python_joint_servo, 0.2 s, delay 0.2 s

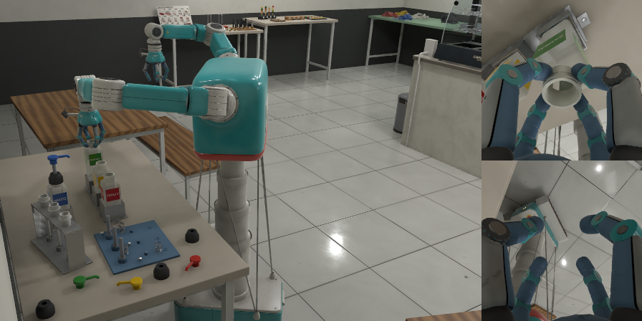R joints 84 94 -69 108 -72 95 13, 399 -423 297, -1 0 -100, -93 -36 1, 49, tips 0 -31 123, 31 0 123, 0 31 123, -31 0 123. L joints 93 44 -84 88 -81 82 18, 501 148 189, -1 0 -100, 73 -69 -1, 28, tips 0 21 123, 21 0 123, 0 -21 123, -21 0 123. Torso joints 441. Base. Camera -155 1731 825, 7 -92 -39, -100 -8 2
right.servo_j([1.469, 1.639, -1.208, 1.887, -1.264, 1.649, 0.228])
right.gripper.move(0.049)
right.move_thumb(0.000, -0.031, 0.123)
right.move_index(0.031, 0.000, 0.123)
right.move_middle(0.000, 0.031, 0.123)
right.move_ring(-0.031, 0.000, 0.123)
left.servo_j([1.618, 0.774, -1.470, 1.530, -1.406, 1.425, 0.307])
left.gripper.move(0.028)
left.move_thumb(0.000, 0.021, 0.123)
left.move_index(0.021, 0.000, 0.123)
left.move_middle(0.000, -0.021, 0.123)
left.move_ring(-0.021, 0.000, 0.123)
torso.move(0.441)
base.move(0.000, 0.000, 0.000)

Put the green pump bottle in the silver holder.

left.servo_j([1.600, 0.765, -1.478, 1.527, -1.423, 1.407, 0.307])
left.gripper.move(0.014)
left.move_thumb(0.000, 0.008, 0.117)
left.move_index(0.002, 0.000, 0.114)
left.move_middle(0.000, -0.001, 0.113)
left.move_ring(-0.002, 0.000, 0.114)
base.move(0.000, 0.000, 0.001)
